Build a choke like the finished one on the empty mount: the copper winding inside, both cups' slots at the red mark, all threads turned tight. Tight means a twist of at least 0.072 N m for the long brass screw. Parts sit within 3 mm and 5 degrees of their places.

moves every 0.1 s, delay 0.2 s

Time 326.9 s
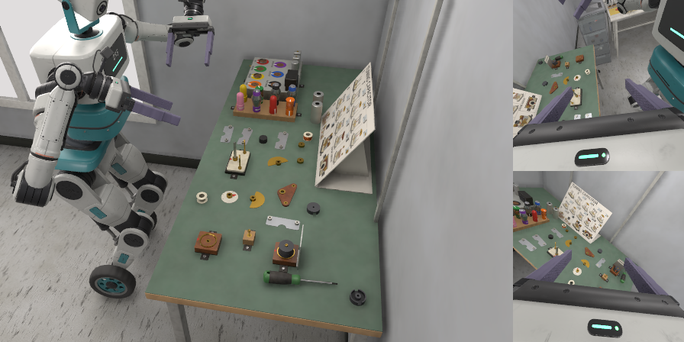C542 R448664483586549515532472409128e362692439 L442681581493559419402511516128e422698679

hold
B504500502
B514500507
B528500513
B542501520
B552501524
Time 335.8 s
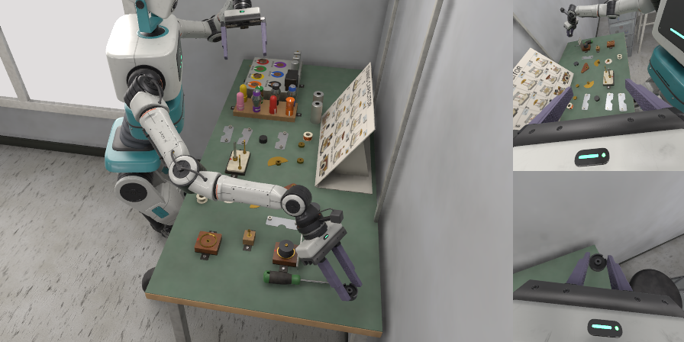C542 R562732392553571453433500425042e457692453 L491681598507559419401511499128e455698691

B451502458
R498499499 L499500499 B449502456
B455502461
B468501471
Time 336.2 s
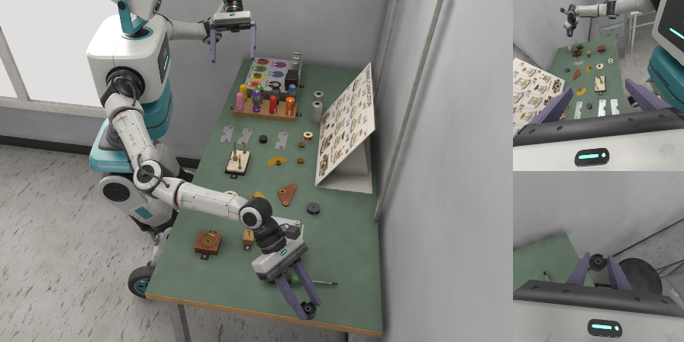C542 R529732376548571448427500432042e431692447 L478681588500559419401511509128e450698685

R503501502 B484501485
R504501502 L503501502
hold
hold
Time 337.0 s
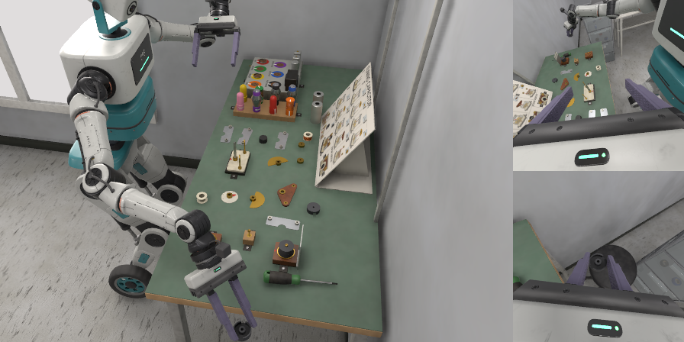C542 R496732365543571444421500439042e405692444 L464681581493559419402511517128e445698679

R496498514500492500500
R492496526500485500500
R489494537500479500500
R487493546501474500500
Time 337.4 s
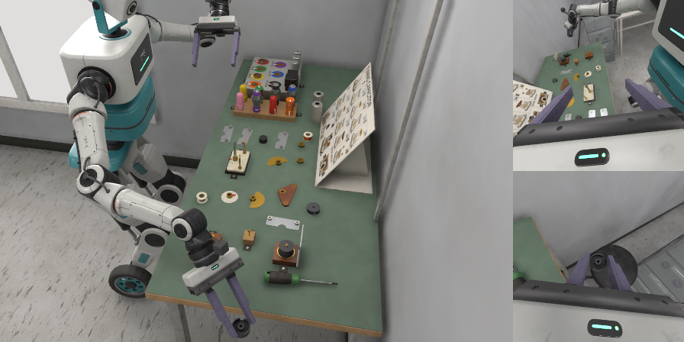C542 R495732368546571446424500435042e400692443 L464681581493559419402511517128e445698679

R487494551501472500500
R488497553501472500500e467431497
R487500552501473501500
R484502548501474500500
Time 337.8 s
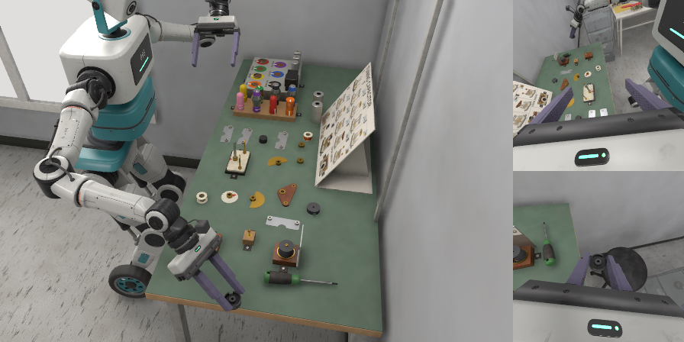C542 R490729387562570466452499412042e378676437 L464681581493559419402511517128e445698679

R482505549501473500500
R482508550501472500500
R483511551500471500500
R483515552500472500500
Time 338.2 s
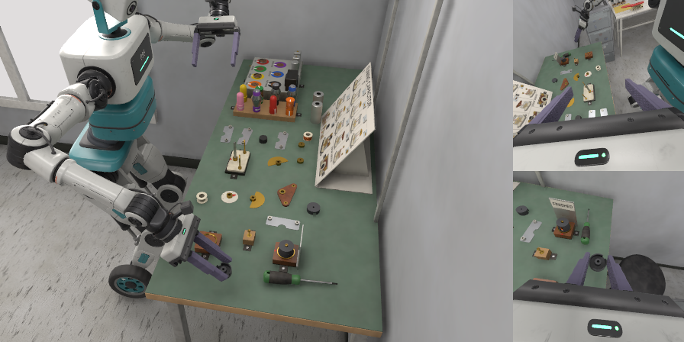C542 R483731409570571493490500400042e369657439 L464681581493559419402511517128e445698679

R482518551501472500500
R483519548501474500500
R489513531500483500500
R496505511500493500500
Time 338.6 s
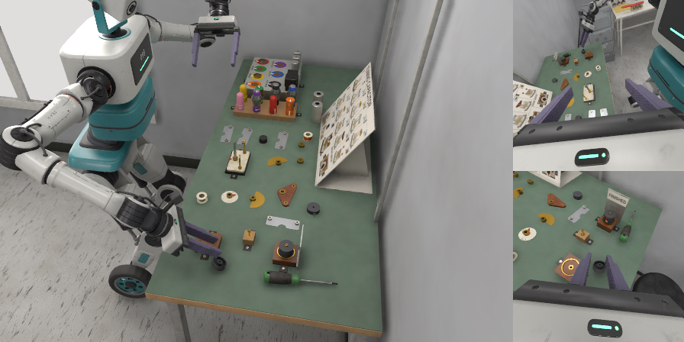C542 R475737431567571522532500405036e365659439 L464681581493559419402511517128e445698679

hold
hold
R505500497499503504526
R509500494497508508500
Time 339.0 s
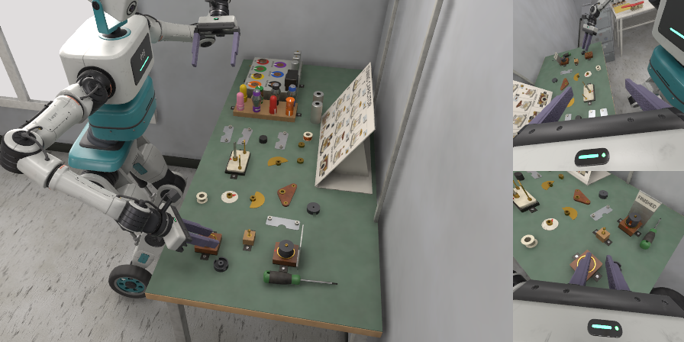C542 R472741439563571533546500411036e365661439 L464681581493559419402511517128e445698679

R510501491497515510500
R509501490497521510500
R507501491498525508500
R505501492499527505500
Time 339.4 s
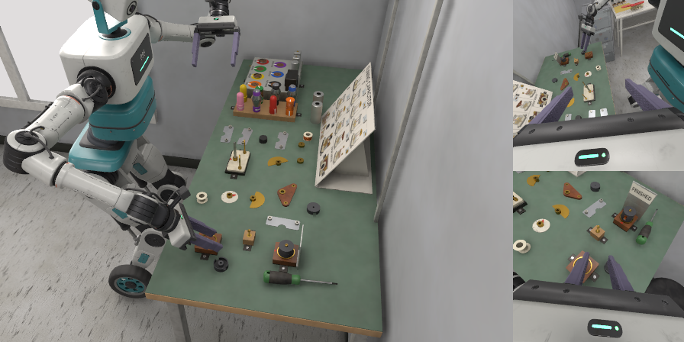C542 R475741437559578523535502406056e368661438 L464681581493559419402511517128e445698679

R503501493500527504500
R502501494500527503500
R502502494500527501500
R501502494500527500500
